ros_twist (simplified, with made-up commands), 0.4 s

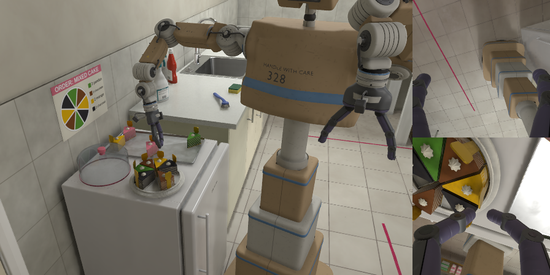R 222 -506 125, 9 29 -95, -89 -41 -21, 14, tips 0 -15 146, 0 15 146. L 429 252 442, 0 0 -100, 0 -100 0, 126, tips 0 75 146, 0 -74 147. Base. Camera 1168 308 824, -75 -46 -48, -52 85 -1

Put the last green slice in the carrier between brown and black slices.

right_twist: {linear: {x: -0.215, y: -0.064, z: 0.044}, angular: {x: -0.03, y: -0.33, z: -0.42}}
right_gripper: {position: 0.014}
right_thumb: {thumb_x: 0.000, thumb_y: 0.000, thumb_z: 0.000}
right_index: {index_x: 0.000, index_y: 0.000, index_z: 0.000}
left_twist: {linear: {x: -0.004, y: 0.000, z: 0.001}, angular: {x: 0.00, y: 0.00, z: 0.00}}
left_gripper: {position: 0.126}
left_thumb: {thumb_x: 0.000, thumb_y: 0.000, thumb_z: 0.000}
left_index: {index_x: 0.000, index_y: 0.000, index_z: 0.000}
cmd_vel: {linear: {x: 0.000, y: 0.000}, angular: {z: 0.000}}
